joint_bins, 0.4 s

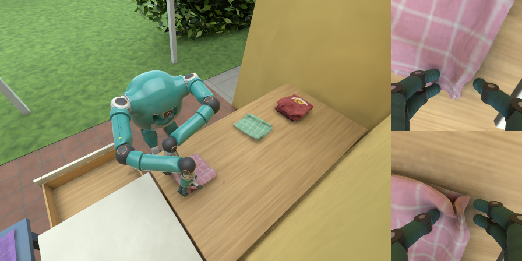R joints 113 42 -64 69 -95 97 -62, 624 -93 832, 1 0 -100, 39 -92 0, 45, tips 0 -32 145, 12 31 147, -12 31 146. L joints 135 23 -93 77 -71 78 12, 486 -113 831, 0 0 -100, 39 -92 0, 45, tips 0 31 145, 12 -31 146, -12 -30 146. Torso joints 338. Base. Camera 972 -279 1763, -55 35 -76, 51 86 2

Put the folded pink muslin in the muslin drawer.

126 127 127 128 127 125 128 91 128 128 128 128 128 128 128 128 128 125 127 127 128 126 126 129 90 128 128 128 128 128 128 128 128 128 128 128 128 128
